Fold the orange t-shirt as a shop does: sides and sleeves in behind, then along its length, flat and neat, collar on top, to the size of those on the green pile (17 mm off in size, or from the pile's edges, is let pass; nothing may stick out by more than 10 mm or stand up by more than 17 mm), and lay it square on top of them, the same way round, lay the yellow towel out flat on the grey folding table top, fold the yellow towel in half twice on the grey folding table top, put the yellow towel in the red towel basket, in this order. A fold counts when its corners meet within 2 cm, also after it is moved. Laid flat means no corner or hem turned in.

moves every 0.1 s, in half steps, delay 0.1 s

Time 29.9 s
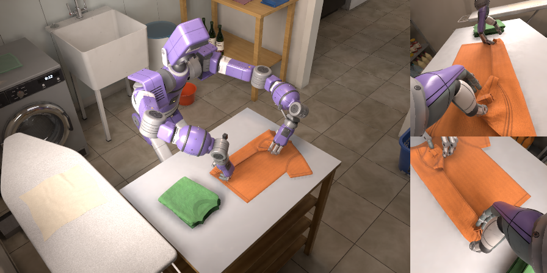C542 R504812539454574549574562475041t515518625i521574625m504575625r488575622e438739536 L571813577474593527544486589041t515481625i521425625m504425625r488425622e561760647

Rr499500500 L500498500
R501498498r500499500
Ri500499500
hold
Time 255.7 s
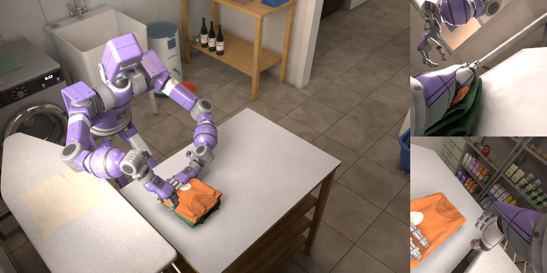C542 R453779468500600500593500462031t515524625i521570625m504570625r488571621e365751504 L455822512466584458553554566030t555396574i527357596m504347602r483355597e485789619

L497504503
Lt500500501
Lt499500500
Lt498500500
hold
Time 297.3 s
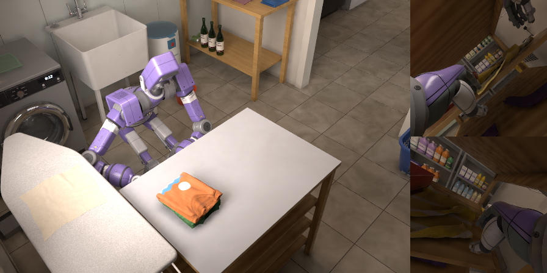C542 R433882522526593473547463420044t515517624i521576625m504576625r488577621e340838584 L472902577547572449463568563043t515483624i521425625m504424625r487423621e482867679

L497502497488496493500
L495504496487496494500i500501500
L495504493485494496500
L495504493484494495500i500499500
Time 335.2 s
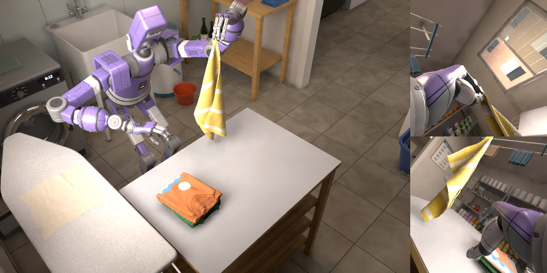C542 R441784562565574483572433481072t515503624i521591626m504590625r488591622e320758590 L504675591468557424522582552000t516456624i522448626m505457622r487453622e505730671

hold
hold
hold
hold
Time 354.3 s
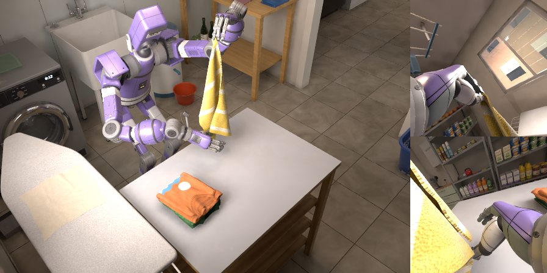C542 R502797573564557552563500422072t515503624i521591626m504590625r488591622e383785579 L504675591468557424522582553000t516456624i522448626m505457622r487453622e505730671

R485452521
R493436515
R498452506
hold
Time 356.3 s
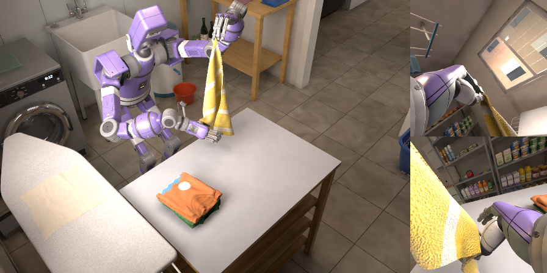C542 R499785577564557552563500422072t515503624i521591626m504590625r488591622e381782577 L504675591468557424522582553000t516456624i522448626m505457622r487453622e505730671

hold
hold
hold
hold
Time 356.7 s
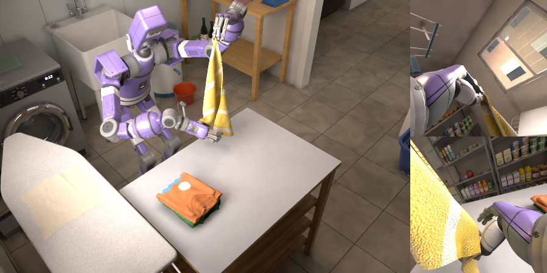C542 R499785577564557552563500422072t515503624i521591626m504590625r488591622e381782577 L504675591468557424522582553000t516456624i522448626m505457622r487453622e505730671

hold
hold
hold
hold
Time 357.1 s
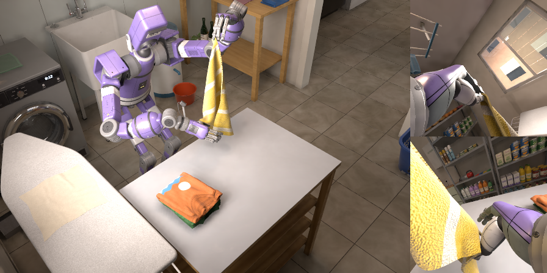C542 R499785577564557552563500422072t515503624i521591626m504590625r488591622e381782577 L504675591468557424522582553000t516456624i522448626m505457622r487453622e505730671

hold
hold
hold
hold
hold
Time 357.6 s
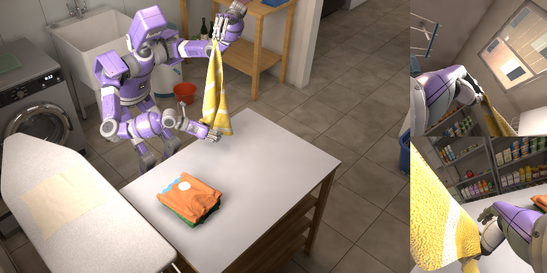C542 R499785577564557552563500422072t515503624i521591626m504590625r488591622e381782577 L504675591468557424522582553000t516456624i522448626m505457622r487453622e505730671

hold
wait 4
R502500501t500505500i500496500m500495500r500495500
hold
R502502504t500505500i500496500m500495500r500495500
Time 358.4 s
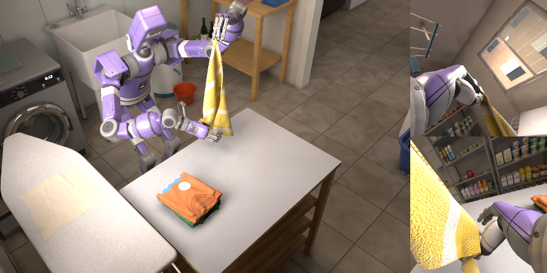C542 R500785578564557552563500422068t515505624i521588626m504588625r488588622e381782577 L504675591468557424522582553000t516456624i522448626m505457622r487453622e505730671

Rt500505500i500495500m500495500r500495500
R502502504t500505500m500495500r500495500
R502502504t500504500i500495500m500495500r500495500
R502502504t500504500i500495500m500495500r500495500
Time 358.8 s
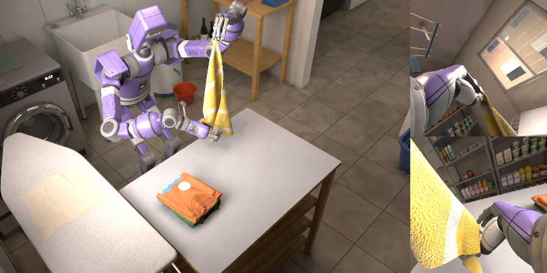C542 R500786578564557551563499422056t515511624i521583626m504581625r488582622e382782577 L504675591468557424522582553000t516456624i522448626m505457622r487453622e505730671

R500502503t500504500i500495500m500495500r500495500
Rt500504500i500495500m500495500r500495500
Rt500504500i500495500m500495500r500495500
R500500500t500504500i500495500m500495500r500495500
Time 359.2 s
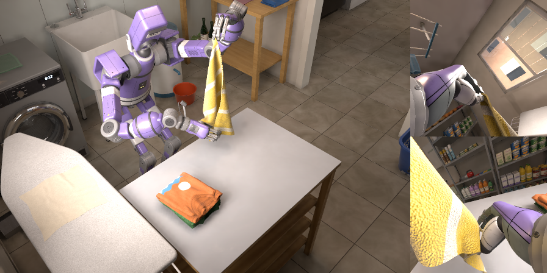C542 R500786579564557552563500422045t515516624i521576626m504575625r488576622e382782577 L504675591468557424522582553000t516456624i522448626m505457622r487453622e505730671

Rt500504500i500494500m500495500r500495500
Rt500504500i500494500m500495500r500495500
Rt500504500i500494500m500495500r500495500
Rt500505500i500494500m500495500r500495500
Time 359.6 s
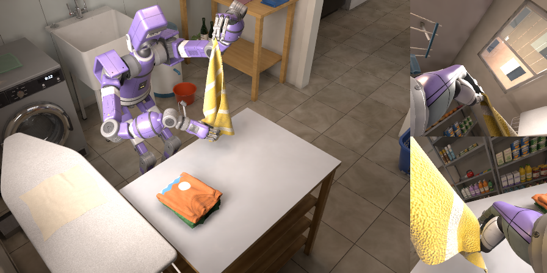C542 R500786579564557552563500422033t515521624i521569626m504569625r488569622e382782577 L504675591468557424522582552000t516456624i522448626m505457622r487453622e505730671

Rt500505500i500494500m500495500r500495500
Rt500505500i500494500m500495500r500495500
Rt500505500i500494500m500495500r500495500
R499500502t500505500i500494500m500495500r500495500
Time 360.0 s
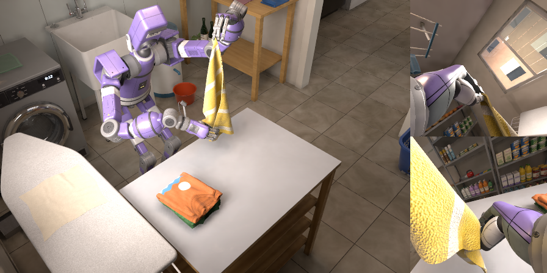C542 R500786579564557552563500422020t515526624i521562626m504562625r488563622e382782577 L504675591468557424522582553000t516456624i522448626m505457622r487453622e505730671

Rt500505500i500494500m500495500r500495500
Rt500505500i500494500m500495500r500495500
Rt500505500i500493500m500495500r500494500
R500502500t500506500i500493499m500495500r500494500
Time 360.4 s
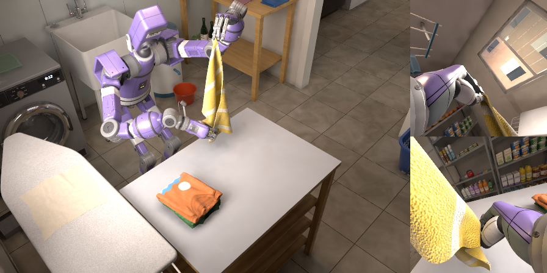C542 R500786579564557552563500422008t515532625i521555626m504556625r488556622e382782577 L504675591468557424522582553000t516456624i522448626m505457622r487453622e505730671

Rt500506500i500493498m500495500r500494500
Rt500508499m500495500r500494500
Rt500504499i499496499m500495500
Rt501517495i498489496m500497498
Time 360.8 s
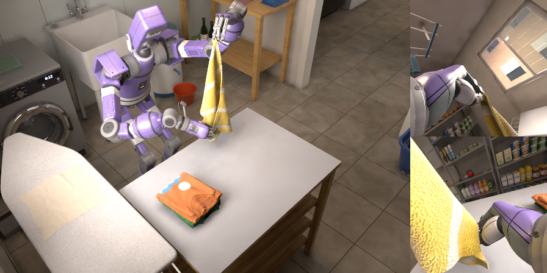C542 R500786579564557552563500422002t515534626i522553626m504550626r488549622e382783577 L504675591468557424522582553000t516456624i522448626m505457622r487453622e505730671

Rt503530488i497481492m501494496
Rt505540480i497475488m501491494
R499500502t504538481m501492495
Rt504537481m501491495
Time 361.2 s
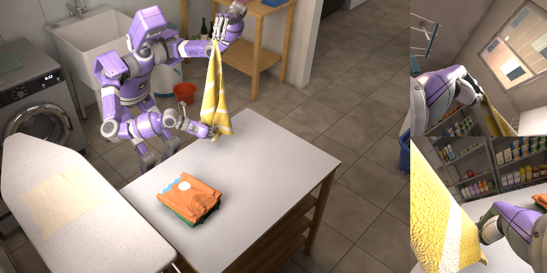C542 R500786579564557552563500422000t515537625i523552626m504548624r488547622e382783577 L504675591468557424522582553000t516456624i522448626m505457622r487453622e505730671

hold
hold
hold
hold
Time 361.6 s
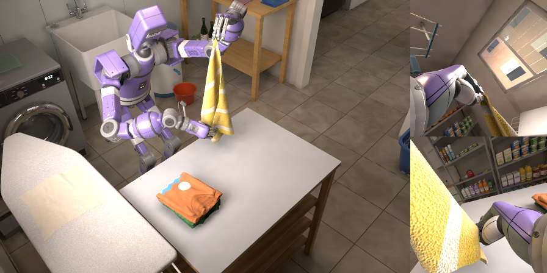C542 R500786579564557552563500422000t515537625i522553626m506548625r488547622e381783577 L504675591468557424522582553000t516456624i522448626m505457622r487453622e505730671

hold
R495492493
R491486485
R491482482
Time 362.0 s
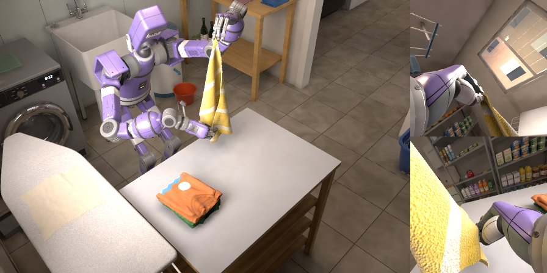C542 R499785578564557551563499422000t515537625i522553626m506548625r488547622e381782577 L504675591468557424522582552000t516456624i522448626m505457622r487453622e505730671

R490480484
R490480484
R488482483
R488484483
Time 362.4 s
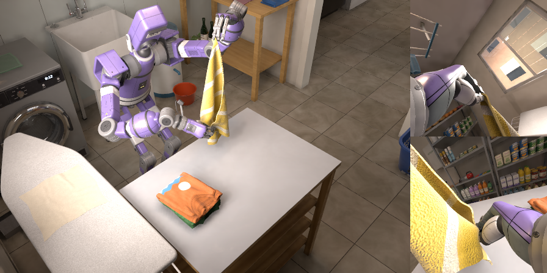C542 R497781575564557552563499422000t515537625i522553626m506548625r488547622e380780576 L504675591468557424522582552000t516456624i522448626m505457622r487453622e505730671

R490484484
R495490491
hold
hold
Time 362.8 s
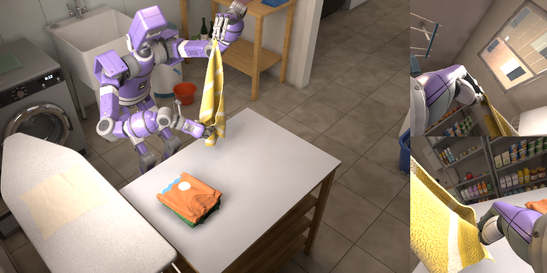C542 R495779572564557552563500422000t515537625i522553626m506548625r488547622e378778575 L504675591468557424522582552000t516456624i522448626m505457622r487453622e505730671

hold
hold
hold
hold
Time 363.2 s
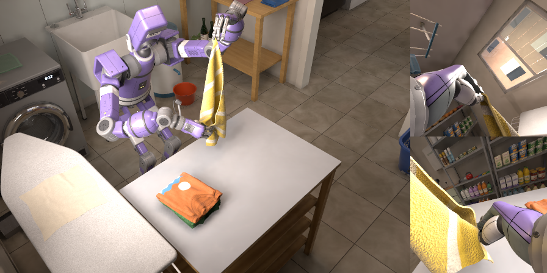C542 R495779572564557551563499422000t515537625i522553626m506548625r488547622e378778575 L504675591468557424522582553000t516456624i522448626m505457622r487453622e505730671

hold
hold
hold
hold
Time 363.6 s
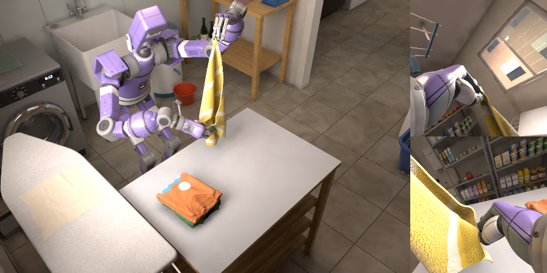C542 R495779572564557552563500422000t515537625i522553626m506548625r488547622e378778575 L504675591468557424522582552000t516456624i522448626m505457622r487453622e505730671

hold
hold
hold
hold
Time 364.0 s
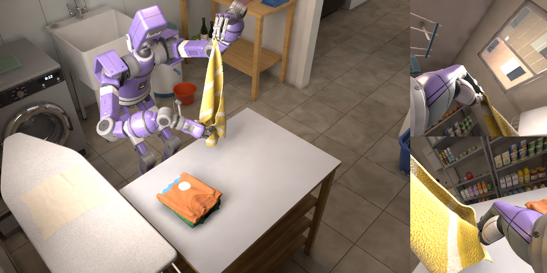C542 R495779572564557552563500422000t515537625i522553626m506548625r488547622e378778575 L504675591468557424522582552000t516456624i522448626m505457622r487453622e505730671

hold
hold
hold
hold
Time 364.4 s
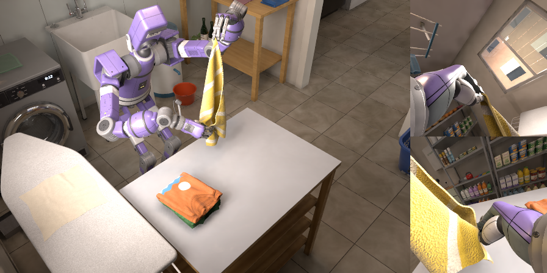C542 R495779572564557552563500422000t515537625i522553626m506548625r488547622e378778575 L504675591468557424522582552000t516456624i522448626m505457622r487453622e505730671

hold
hold
hold
hold
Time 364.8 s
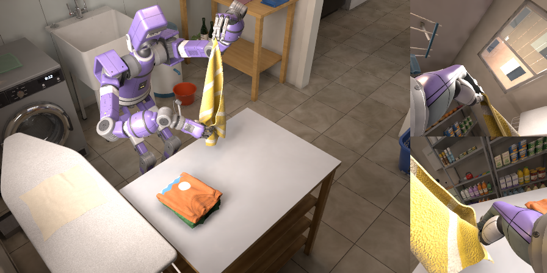C542 R495779572564557552563500422000t515537625i522553626m506548625r488547622e378778575 L504675591468557424522582552000t516456624i522448626m505457622r487453622e505730671

hold
hold
hold
hold
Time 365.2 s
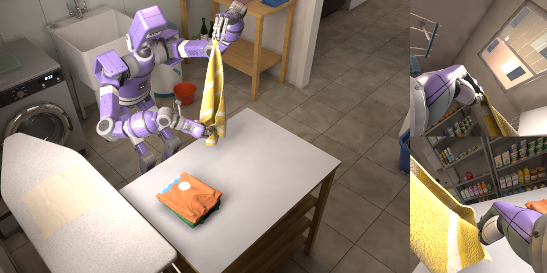C542 R495779572564557552563500422000t515537625i522553626m506548625r488547622e378778575 L504675591468557424522582552000t516456624i522448626m505457622r487453622e505730671

hold
hold
hold
hold
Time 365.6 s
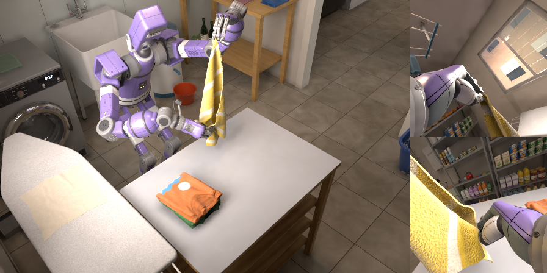C542 R495779572564557552563500422000t515537625i522553626m506548625r488547622e378778575 L504675591468557424522582552000t516456624i522448626m505457622r487453622e505730671

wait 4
R492492494497500503500e495484493 L507510511
R485482490495498506500 L515522520503502500500
R482480488495498506500 L521526525
R483480486495498506500 L520524526501502498500
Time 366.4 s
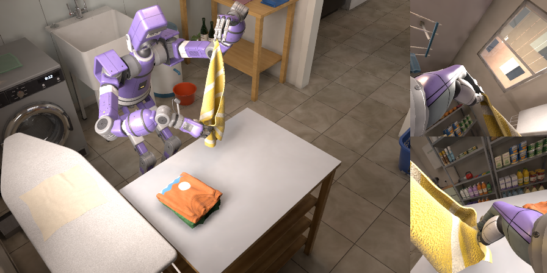C542 R493776570562560551564499423000t515537625i522553626m506548625r488547622e377776574 L506678594468558425522582553000t516456624i522448626m505457622r487453622e506732672

R483480486495500506500 L518526522501502498500
R480480486494500508500 L518526522503502500500
R480480486494498508500 L519526524503502500500
R483480486495498506500 L518526525503502500500
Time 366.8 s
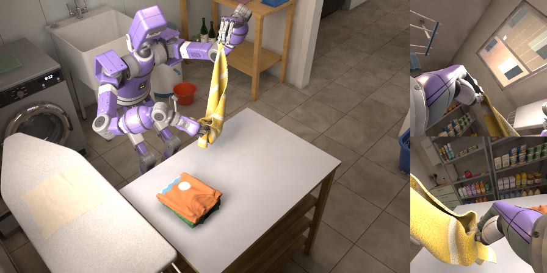C542 R489772567558565548564499423000t515537625i522553626m506548625r488547622e376772573 L510684599468559426524581554000t516456624i522448626m505457622r487453622e509737675

R485482487495498506500 L517526524503502500500
R482480488495498506500 L517526524
R480480486495500506500 L519524524501502498500
R483482486494500508500 L518526522
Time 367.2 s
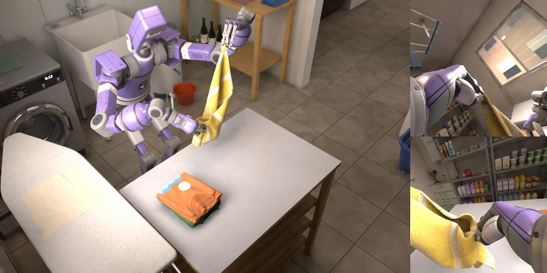C542 R485769564555570546565499424000t515537625i522553626m506548625r488547622e375768572 L514689605467560427524580555000t516456624i522448626m505457622r487453622e512742678

R485482487494498508500 L518526522503502500500
R483480489495498506500 L518526522503502500500
R482478493494498508500 L518526525
R483478499494498508500 L518528525501500498500
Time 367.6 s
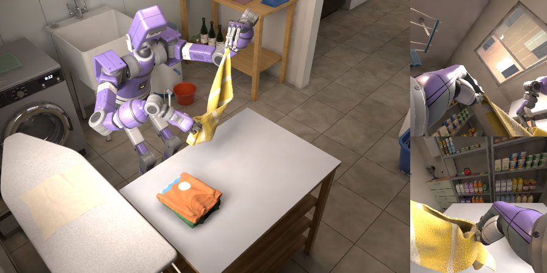C542 R481764562550575543566499425000t515537625i522553626m506548625r488547622e374764571 L518695610467561428526579555000t516456624i522448626m505457622r487453622e514747681

R486476501494498508500 L518528525
R486474501492500509500 L517530527503500500500
R486476501492500509500 L517528527
R486476501492498509500 L518528525
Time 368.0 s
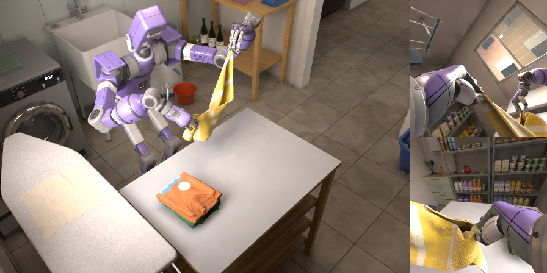C542 R478759562545580540566500425000t515537625i522553626m506548625r488547622e374760570 L522702616467562429526578557000t516456624i522448626m505457622r487453622e515752685

R484476500492498509500 L518530525501500498500
R486476501492498509500 L518530525
R485476503492498509500 L518530525
R486478501494498508500 L518528525503502500500
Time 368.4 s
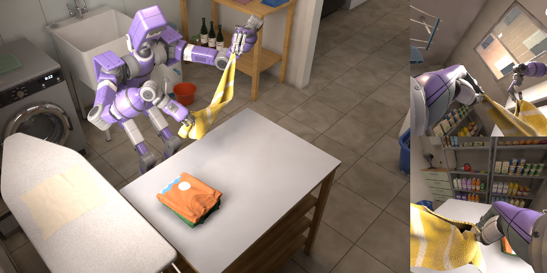C542 R474754562539585535567500426000t515537625i522552626m506548625r488547622e375755570 L526708621468563429526578557000t516456624i522448626m505457622r487453622e517757690

R486476501494498508500 L518528525
R486476501494498508500 L518528525
R485476503492498509500 L518530528501500498500
R486478501492500509500 L517526524
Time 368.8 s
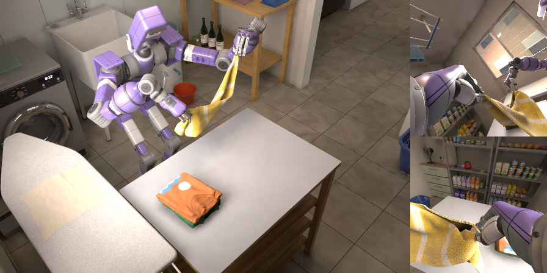C542 R471749562534589531568500427000t515537625i522552626m506548625r488547622e376751570 L530714627467564430527577558000t516456624i522448626m505457622r487453622e517761694

R492486501 L511516514
hold
hold
hold
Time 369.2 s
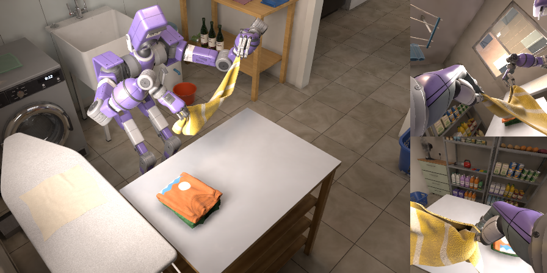C542 R469747562531591529568500427000t515537625i522552626m506548625r488547622e376748570 L532717629468564430527577558000t516456624i522448626m505457622r487453622e518763696

hold
hold
hold
hold
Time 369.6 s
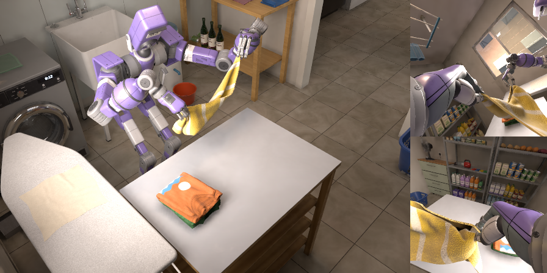C542 R469747562531591529568500427000t515537625i522552626m506548625r488547622e376748570 L532717629468564430527577558000t516456624i522448626m505457622r487453622e518763696

hold
hold
hold
hold
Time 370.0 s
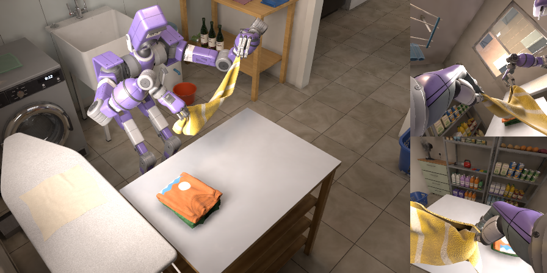C542 R469747562531591529568500427000t515537625i522552626m506548625r488547622e376749570 L532717629468564430527577558000t516456624i522448626m505457622r487453622e518763696

hold
hold
hold
hold
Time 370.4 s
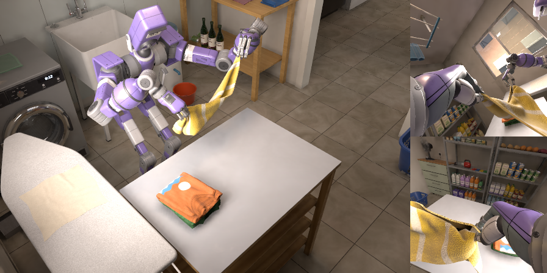C542 R469747562531591529568500427000t515537625i522552626m506548625r488547622e376749570 L532717629468564430527577558000t516456624i522448626m505457622r487453622e518763696

hold
hold
hold
Rt503531486i497479490m499494496
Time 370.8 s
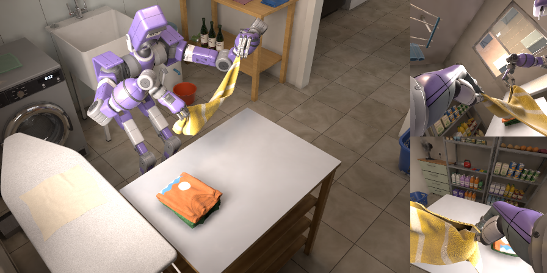C542 R469747562531591529568500427000t515537625i522552626m506548625r488547622e376749570 L532717629468564430527577558000t516456624i522448626m505457622r487453622e518763696

Rt503525490i497483492m499495497
Rt502520493i498485494m499497498
Rt502517494i498486495m500498499
Rt501515495i497488495
